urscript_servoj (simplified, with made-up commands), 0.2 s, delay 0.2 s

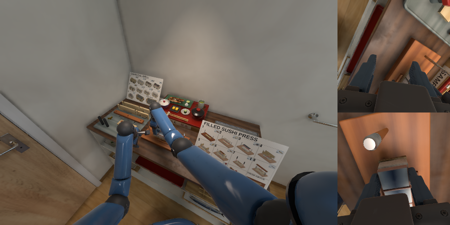R joints -18 54 44 0 -98 -36, 690 -13 899, 0 1 -100, 82 -58 0, 54. L joints -11 21 111 0 -112 88, 581 119 949, 34 -7 -94, 91 -21 35, 64. Torso joints 634. Base. Head -9 41. Camera 123 -13 1569, 74 -12 -66, -15 -99 0
right: servoj([-0.3220, 0.9451, 0.7734, 0.0020, -1.7080, -0.6358])
right: rq_move(108)
left: servoj([-0.1914, 0.3714, 1.9403, 0.0018, -1.9468, 1.5352])
left: rq_move(83)
set_torso([0.634])
set_base([0.000, 0.000, 0.0000])
set_head([-0.1551, 0.7109])

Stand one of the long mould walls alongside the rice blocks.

right: servoj([-0.3220, 0.9416, 0.7739, 0.0020, -1.7050, -0.6357])
right: rq_move(81)
left: servoj([-0.1910, 0.3683, 1.9386, 0.0020, -1.9419, 1.5349])
set_torso([0.640])
set_base([0.000, 0.000, 0.0001])
